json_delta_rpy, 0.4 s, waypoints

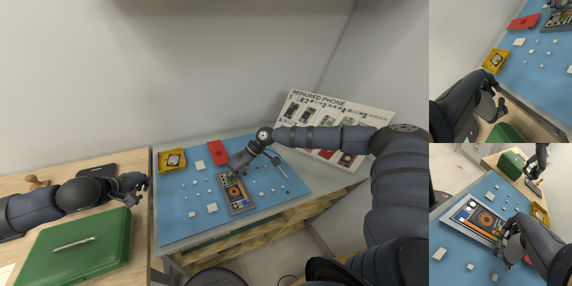R 454 -202 918, -3 0 -100, -6 100 0, 2, tips 18 33 107, 18 58 108, 7 43 69, -10 40 61, -22 39 55. L 440 168 969, 0 0 -100, -90 43 0, 6, tips 18 -32 106, 18 -61 108, 7 -43 74, -10 -40 66, -21 -39 59. Base. Camera 131 -20 1456, 71 -18 -68, -24 -97 0

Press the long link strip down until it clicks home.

{"right": {"position": {"x": -10.8, "y": -3.6, "z": 11.2}, "rotation": {"roll": -3.3, "pitch": -0.6, "yaw": -23.9}, "grip": 0.00, "thumb": {"thumb_x": 0.0, "thumb_y": 4.3, "thumb_z": 0.0}, "index": {"index_x": 1.2, "index_y": -6.2, "index_z": 0.0}, "middle": {"middle_x": -0.1, "middle_y": 0.3, "middle_z": 5.3}, "ring": {"ring_x": -0.2, "ring_y": -0.1, "ring_z": 4.5}, "little": {"little_x": 0.5, "little_y": -0.4, "little_z": 4.2}}, "left": {"position": {"x": -0.1, "y": 0.0, "z": 0.1}, "thumb": {"thumb_x": 0.3, "thumb_y": -0.3, "thumb_z": 0.0}, "index": {"index_x": 0.0, "index_y": 0.1, "index_z": -0.1}, "middle": {"middle_x": 0.0, "middle_y": -0.4, "middle_z": -0.4}, "ring": {"ring_x": -0.1, "ring_y": -0.2, "ring_z": -0.5}, "little": {"little_x": 0.4, "little_y": 0.1, "little_z": 0.1}}}
